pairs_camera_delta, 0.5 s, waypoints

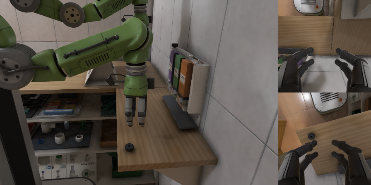R -6 81 611, 2 92 40, 11 -40 91, 38, tips 18 -27 147, 18 27 147, -18 27 147, -18 -27 147. L 17 -226 931, 7 91 40, -11 -39 91, 58, tips 18 37 146, 18 -37 146, -18 -37 146, -18 38 147. Base. Camera 404, 2 -92 -40

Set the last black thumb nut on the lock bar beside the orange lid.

R: position x=-41 y=+59 z=-29 rotation rx=-0.5 ry=+1.9 rz=+1.0 grip=-1 thumb thumb_x=+0 thumb_y=+0 thumb_z=+0 index index_x=+0 index_y=+0 index_z=+0 middle middle_x=+0 middle_y=+0 middle_z=+0 ring ring_x=+0 ring_y=+0 ring_z=+0 | L: position x=+0 y=+0 z=+0 rotation rx=+0.1 ry=+0.0 rz=+0.0 grip=-1 thumb thumb_x=+0 thumb_y=+0 thumb_z=+0 index index_x=+0 index_y=-1 index_z=+0 middle middle_x=+0 middle_y=+0 middle_z=+0 ring ring_x=+0 ring_y=+0 ring_z=+0 | base forward=+0 left=+1 turn_left=+0.0
